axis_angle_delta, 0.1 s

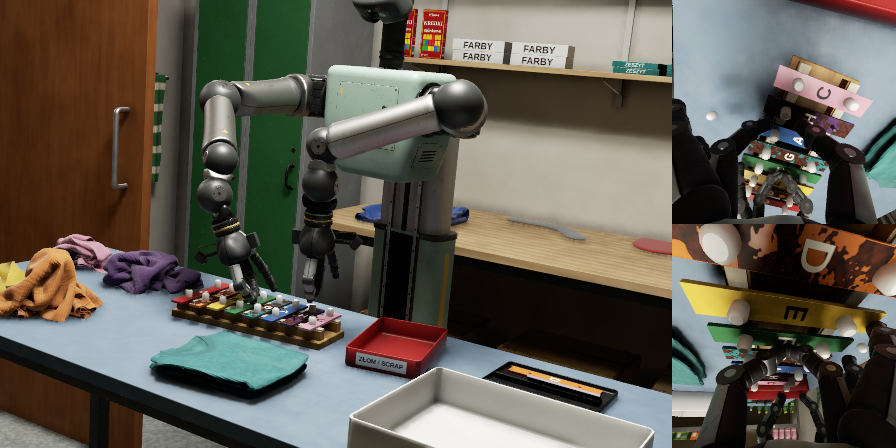R 556 85 860, -20 37 -91, -87 -49 -1, 0, tips 0 -5 141, 23 92 137, 0 4 144, -23 78 145. L 485 197 890, -4 -3 -100, 87 49 -5, 24, tips 0 22 144, 23 -102 129, 0 -20 147, -23 -98 133. Base. Camera 1764 1395 1380, -73 -66 -19, -68 73 8

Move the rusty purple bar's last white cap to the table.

right position: -0.5 -0.1 -1.8; rotation: -0.79 0.61 0.09 0.3; gripper: 0.0; thumb: 0.0 3.5 -2.5; index: 0.0 -0.6 0.4; middle: 0.0 -5.1 -5.0; ring: 0.0 0.0 0.0
left position: 0.0 0.0 -0.1; rotation: 0.72 -0.51 -0.47 0.1; gripper: 2.4; thumb: 0.0 0.0 0.0; index: 0.0 0.0 0.1; middle: 0.0 0.1 0.0; ring: 0.0 -0.5 -0.5
base: 0.0 0.0 0.0
